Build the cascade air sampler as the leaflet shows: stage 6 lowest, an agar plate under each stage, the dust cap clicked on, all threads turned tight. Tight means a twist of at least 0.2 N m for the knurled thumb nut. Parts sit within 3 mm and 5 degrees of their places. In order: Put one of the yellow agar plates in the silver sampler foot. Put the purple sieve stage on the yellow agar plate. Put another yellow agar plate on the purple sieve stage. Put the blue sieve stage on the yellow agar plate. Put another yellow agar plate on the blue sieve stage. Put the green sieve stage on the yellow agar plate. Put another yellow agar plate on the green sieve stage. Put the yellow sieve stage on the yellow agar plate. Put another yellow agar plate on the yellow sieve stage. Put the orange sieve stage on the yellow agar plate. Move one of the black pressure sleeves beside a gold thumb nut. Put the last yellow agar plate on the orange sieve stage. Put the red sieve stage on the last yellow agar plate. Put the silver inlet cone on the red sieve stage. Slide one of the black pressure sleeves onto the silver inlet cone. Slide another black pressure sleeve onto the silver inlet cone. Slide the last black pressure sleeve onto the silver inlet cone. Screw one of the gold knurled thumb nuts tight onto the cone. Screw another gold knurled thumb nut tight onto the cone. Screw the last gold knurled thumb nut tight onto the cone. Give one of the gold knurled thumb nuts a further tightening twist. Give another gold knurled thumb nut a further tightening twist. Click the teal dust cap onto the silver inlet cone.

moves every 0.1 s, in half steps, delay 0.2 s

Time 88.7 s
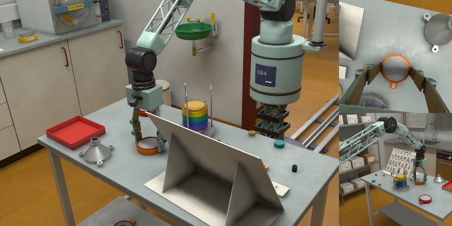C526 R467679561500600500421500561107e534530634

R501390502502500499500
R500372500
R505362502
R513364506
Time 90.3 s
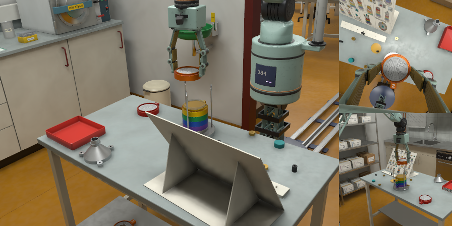C526 R511616586497600498413499550107e573465664

R500590500
R498564501
R501540502
R503528501
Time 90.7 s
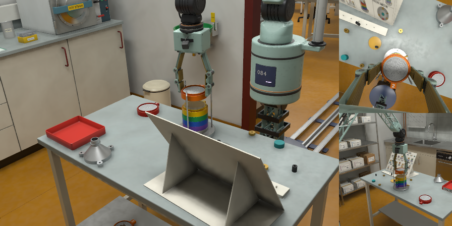C526 R514639588501600501413500549107e567474656

R500514500
R500504500
hold
hold
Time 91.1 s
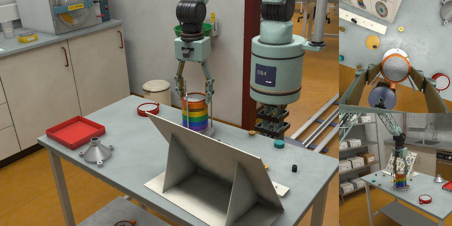C526 R515646588500600500413500549107e566477653

R500502500
R500508500500502500500
R500512500
R500512500
R500510500
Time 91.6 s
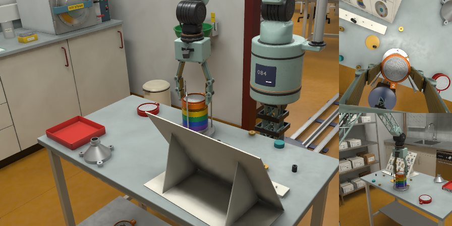C526 R515646588500600500413500550107e565477653

R500510500
hold
hold
hold
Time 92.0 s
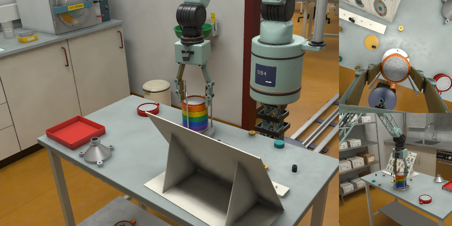C526 R515649588500600500413500550107e565478652

R500502500500500500515
hold
R500500500
hold
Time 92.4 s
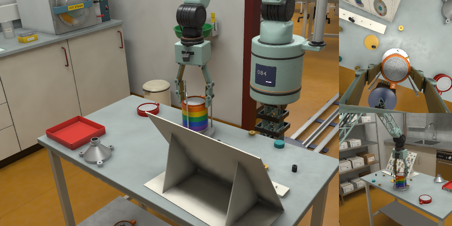C526 R515649588500600500413500550109e564478652

hold
hold
R500480500
R500454500
R502414499
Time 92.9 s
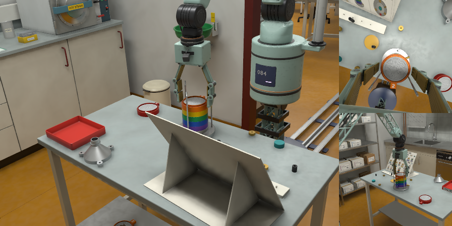C526 R515649588500600500413500550122e564478652

R503392492500504500485
R521404466502516499500
R540444438502532499462
R549504421504546499500
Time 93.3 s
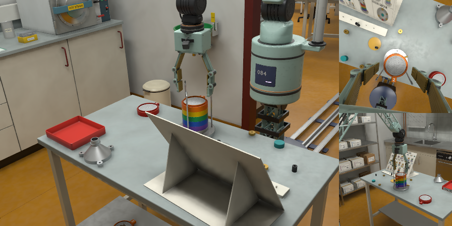C526 R515634588500600499414500551122e569471658

R549546426502556499460
R549574421499562498469
R554586417497564499463
R550598423498560501500
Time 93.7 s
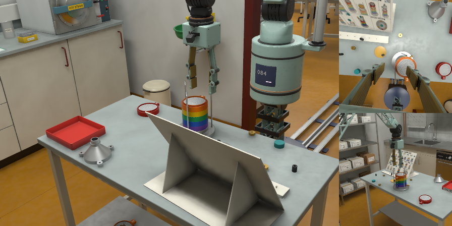C526 R523631575500600501433499574076e575473651

R540608438498552501500
R527610460496532500500
R513602478496514500500
R506576493496502500500
